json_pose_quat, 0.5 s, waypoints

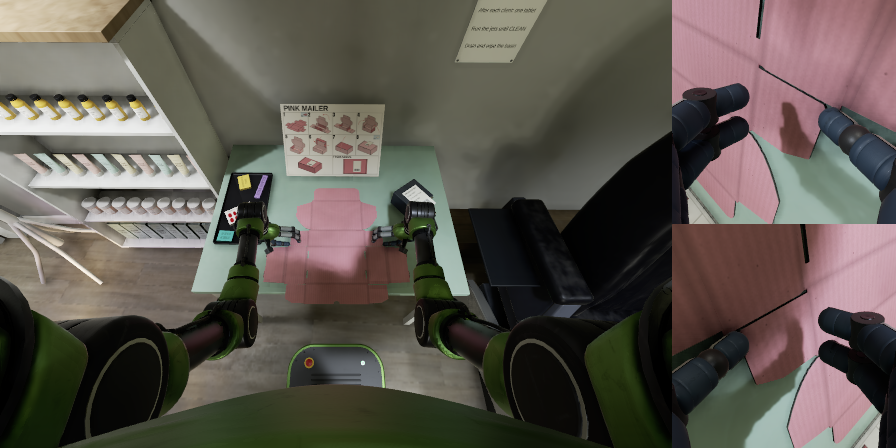R 545 -170 35, 9 63 -77, 10 76 64, 44, tips 0 -31 146, 12 30 147, -12 30 147. L 544 169 34, 10 -63 -77, -10 76 -64, 44, tips 0 31 146, 12 -30 147, -12 -30 147. Base. Head 0 60. Camera 99 0 936, 50 0 -87, 0 -100 0
{"right": {"position": [0.545, -0.170, 0.035], "rotation": [0.027, 0.065, 0.938, 0.338], "gripper": 0.044, "thumb": [0.000, -0.031, 0.146], "index": [0.012, 0.030, 0.147], "middle": [-0.012, 0.030, 0.147]}, "left": {"position": [0.544, 0.169, 0.034], "rotation": [0.029, -0.063, 0.938, -0.340], "gripper": 0.044, "thumb": [0.000, 0.031, 0.146], "index": [0.012, -0.030, 0.147], "middle": [-0.012, -0.030, 0.147]}, "base": [0.000, 0.000, 0.000], "head": [0.001, 1.047]}

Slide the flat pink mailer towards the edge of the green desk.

{"right": {"position": [0.545, -0.168, 0.029], "rotation": [0.022, 0.066, 0.937, 0.341], "gripper": 0.051, "thumb": [0.000, -0.038, 0.147], "index": [0.012, 0.031, 0.147], "middle": [-0.012, 0.031, 0.147]}, "left": {"position": [0.544, 0.169, 0.030], "rotation": [0.025, -0.065, 0.937, -0.342], "gripper": 0.048, "thumb": [0.000, 0.036, 0.146], "index": [0.012, -0.030, 0.146], "middle": [-0.012, -0.030, 0.146]}, "base": [-0.019, 0.001, 0.000]}
